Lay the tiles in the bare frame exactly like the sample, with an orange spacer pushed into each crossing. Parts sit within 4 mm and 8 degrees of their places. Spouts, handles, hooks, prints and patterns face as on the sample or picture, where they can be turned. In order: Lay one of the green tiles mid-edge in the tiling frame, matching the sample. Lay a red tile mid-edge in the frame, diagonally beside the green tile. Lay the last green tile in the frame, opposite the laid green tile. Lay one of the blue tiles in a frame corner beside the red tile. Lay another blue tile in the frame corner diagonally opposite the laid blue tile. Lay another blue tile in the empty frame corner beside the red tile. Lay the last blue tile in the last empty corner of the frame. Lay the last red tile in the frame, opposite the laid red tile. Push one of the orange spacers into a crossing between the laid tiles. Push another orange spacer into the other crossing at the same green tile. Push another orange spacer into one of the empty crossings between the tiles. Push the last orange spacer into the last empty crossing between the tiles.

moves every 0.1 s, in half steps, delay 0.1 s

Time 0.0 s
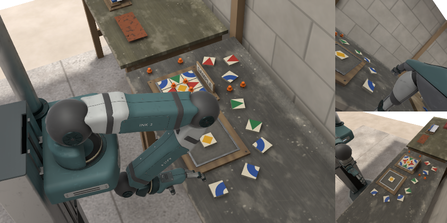C549 R495800433545588515586453518096t515488623i521606624m504606625e508703432

hold
R504486502
R511466503
R514456503
R513456505
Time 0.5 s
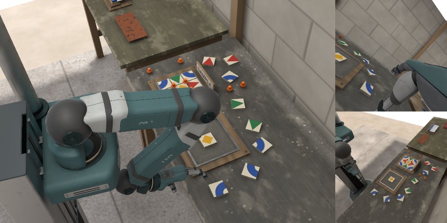C549 R496795434545588515586453518096t515488623i521606624m504606625e509700432

R510468504
R504486502
hold
hold
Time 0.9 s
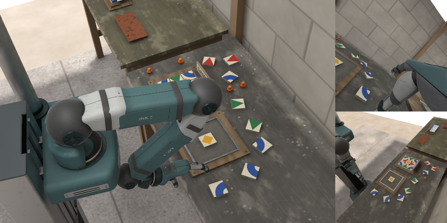C549 R498790434545588516586453518096t515488623i521606624m504606625e510692433

hold
B500500504
B500500511
B500500520
B500500527
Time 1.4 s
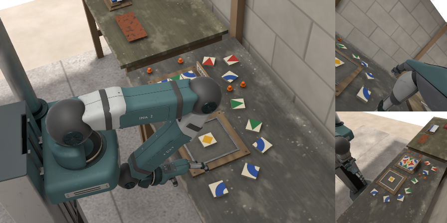C549 R498790436545588516586453520096t515488623i521606624m504606625e509692434

B500500534
B500500541
R498500501 B500500547
B500500553
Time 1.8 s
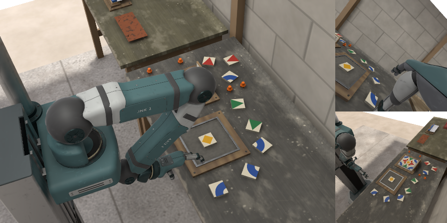C549 R493790447542588522582453531096t515488623i521606624m504606625e505692447

R500500503500500500500 B500500559
B500500564
B500500569
B500500573
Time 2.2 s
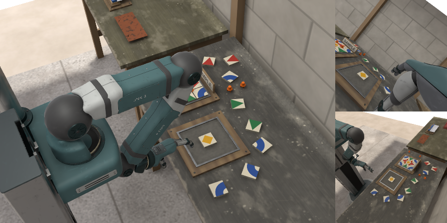C549 R484790462537588530575453546096t515488623i521606624m504606625e495692464

B500500577
B500500579
B500500581
B500500583
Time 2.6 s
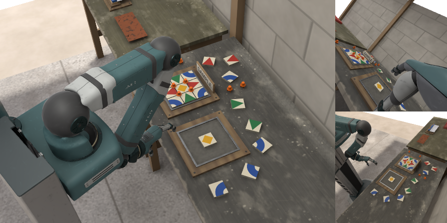C549 R471790475530588537564453561096t515488623i521606624m504606625e484692478

B500500584
B500500584
B500500583
B500500581
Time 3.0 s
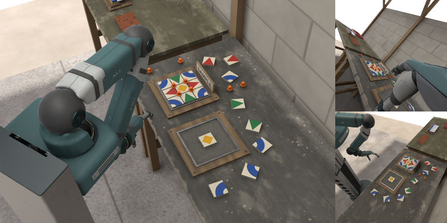C549 R453790488520588543546453575096t515488623i521606624m504606625e464692493

B500500579
B500500577
B500500574
B500500570
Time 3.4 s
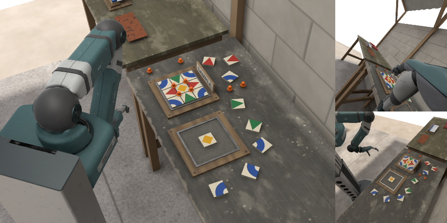C549 R430790495508588547525453585096t515488623i521606624m504606625e437692505

B500500565
B500500560
B500500554
B500500548
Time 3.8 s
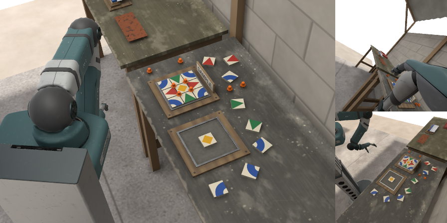C549 R415790497500588547511453588096t515488623i521606624m504606625e422692507

B500500542
B500500535
B500500528
R503500499 B500500520
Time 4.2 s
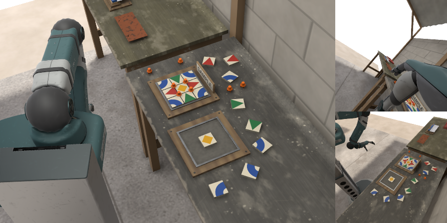C549 R404790496494588547499453588096t515488623i521606624m504606625e407692507

B500500513
hold
B505500501
B515500500
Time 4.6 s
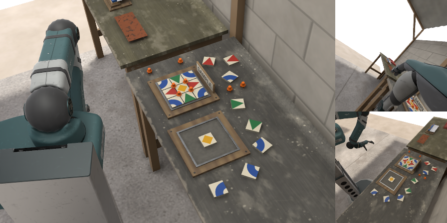C549 R402789496493588547497453588096t515488623i521606624m504606625e405692508

B528500500
B539500500
B548500500
R500500503 B555500500
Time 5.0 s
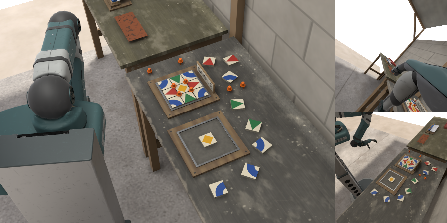C549 R401790509493588547497453588096t515488623i521606624m504606625e405692518

B561500500
B565500501
B565500501
B563500501
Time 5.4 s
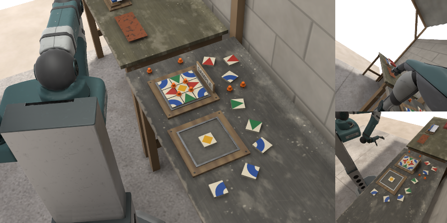C549 R400790537493588547497453588096t515488623i521606624m504606625e404692544

B560500500
B554500500
B546500500
B537500501
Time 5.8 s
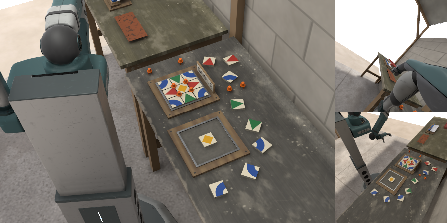C549 R399790564493588547497453588096t515488623i521606624m504606625e402692575

B525500501
B513500500
B504500497
B500500490
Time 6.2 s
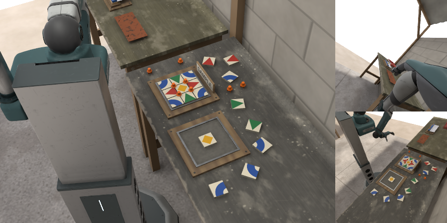C549 R399790571493588547497453588096t515488623i521606624m504606625e402692582

B499500480
B500500469
B500500459
B500500450
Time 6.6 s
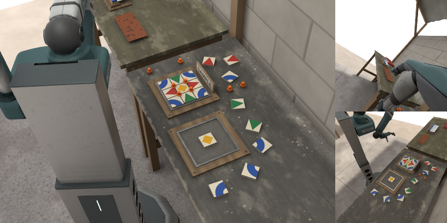C549 R406790571497588547505453588096t515488623i521606624m504606625e411692582

B500500442
R503500499 B500500435
B500500430
R502500501500500500500 B500500426
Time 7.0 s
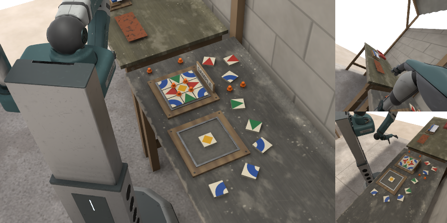C549 R424790570506588547522453585096t515488623i521606624m504606625e430692580

B500500423
B500500421
B500500421
B500500421
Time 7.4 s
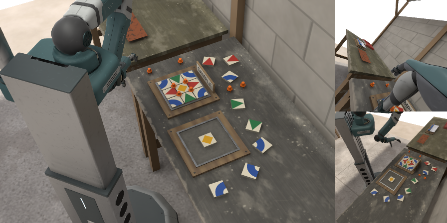C549 R442790566516588545539453579096t515488623i521606624m504606625e447692575

B500500424
B500500429
B500500435
B500500441
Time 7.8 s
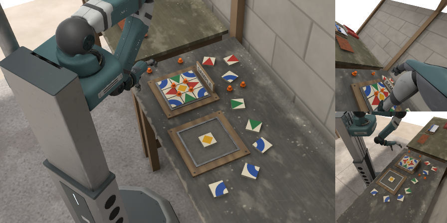C549 R460790556525588540555453569096t515488623i521606624m504606625e467692564

B500500449
B500500458
B500500468
R498500500 B500500477
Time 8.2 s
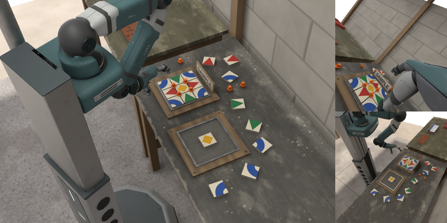C549 R471790548531588536565453559096t515488623i521606624m504606625e481692552

B500500488
hold
hold
hold
R500504500 B500500500
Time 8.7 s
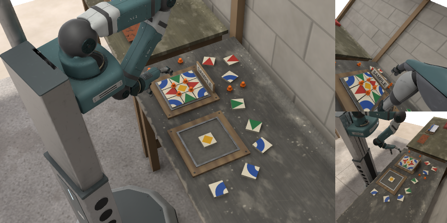C549 R472790546532588535567453558096t515488623i521606624m504606625e482692551

R500516500e500516500
R500532500e500532500
R500544500e500544500
R500552500e500552500
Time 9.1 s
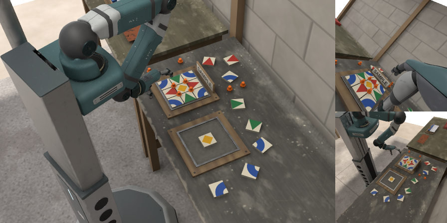C549 R472795546532588535567453558096t515488623i521606624m504606625e482698551

R500552500e500552500
R500544500e500546500
R500542500e500542500
R500542500e500542500
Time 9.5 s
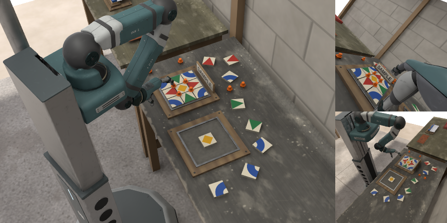C549 R472804546532588535567453558096t515488623i521606624m504606625e482707551

R500534500e500536500
R500518500e501520502
hold
hold
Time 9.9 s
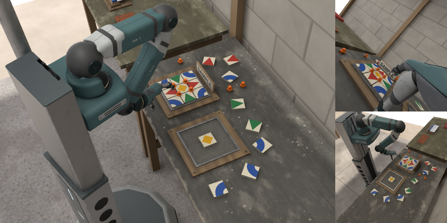C549 R472811546532588535567453558096t515488623i521606624m504606625e482714551

hold
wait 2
Rm500498500
Ri498500500m500481499
Ri496500500m500456485
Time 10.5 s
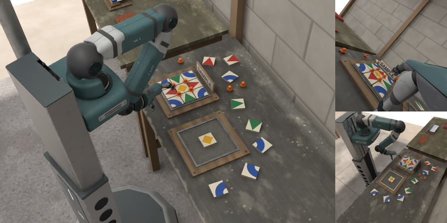C549 R472811546532588535567453558096t515488623i521606624m504606625e482714551

Ri495500500m501445462
Rm502460457
Ri498500500m502483469
Rm501496487
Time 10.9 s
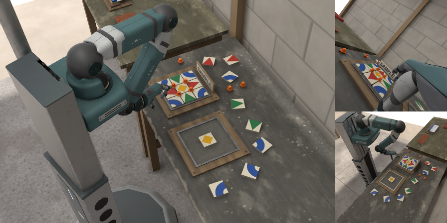C549 R472811546532588535567453558073t515488623i516605624m505548591e482714551

Rm500499493
Rt500501500i499500500
R513502494501506502500i500499500m500500497
R534502487502516508500t500503501
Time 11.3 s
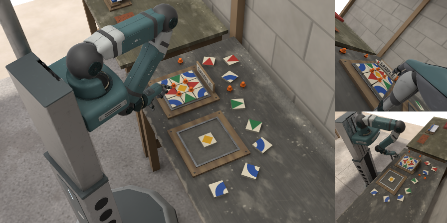C549 R472811546532588535567453557071t515489623i515605624m506544575e483713550

R559504480503526512500t500502501i500498501
R582506472504534515500t500503501i500497501
R595508466507540519500t500503501
R600508463509540518500i500497501
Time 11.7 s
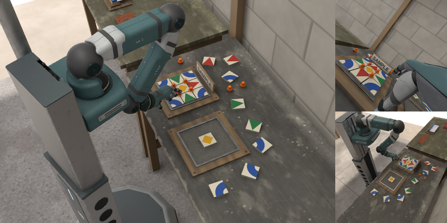C549 R486813542530590531582459540067t515491624i515602625m506544574e493704537

R601508461509538516500t500503501i500496501
R601506461509536518500t500508502i500491502m500500498
R601506461509534518500t500503500i500497500m500499500
R599508459509532516500i500498499m500500501
